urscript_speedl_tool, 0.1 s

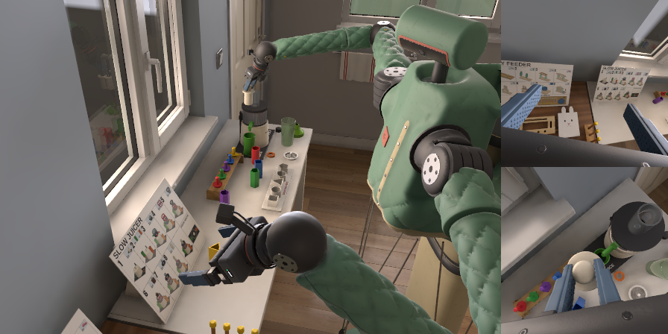R -2 844 1946, -35 89 30, 66 0 75, 26. L -73 574 595, -68 57 47, 51 -10 86, 110. Base. Camera 1230, 0 55 84, 100 -1 0

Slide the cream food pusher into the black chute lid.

speedl(in_tool([0.145, 0.176, 0.040, -0.17, -0.05, 0.35]), a=5) # right
rq_move(214) # right
speedl(in_tool([0.000, 0.000, 0.000, 0.00, 0.00, 0.00]), a=5) # left
rq_move(0) # left
set_base([0.000, 0.000, 0.00])
